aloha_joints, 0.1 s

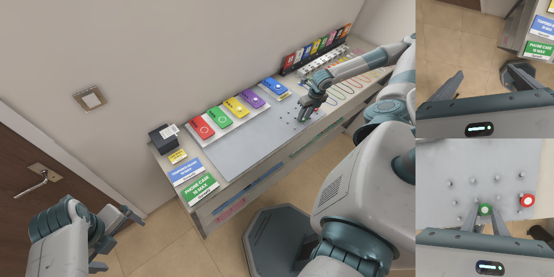R joints 54 98 -78 140 -106 71 -100, 300 -468 23, 0 0 -100, -57 -82 0, 36. L joints -29 126 22 100 119 -74 22, 541 481 253, 0 0 -100, 0 -100 0, 128. Torso joints 722. Base. Camera 270 375 866, 38 -43 -82, -81 -59 -6
[-0.514, 2.195, 0.391, 1.753, 2.079, -1.293, 0.391, 1.00, 0.941, 1.711, -1.361, 2.439, -1.845, 1.240, -1.751, 0.28, 0.722, 0.000, 0.000, 0.000]

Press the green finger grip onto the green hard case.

[-0.514, 2.196, 0.392, 1.752, 2.079, -1.293, 0.391, 1.00, 0.944, 1.710, -1.357, 2.437, -1.838, 1.245, -1.754, 0.19, 0.722, 0.000, 0.000, 0.000]
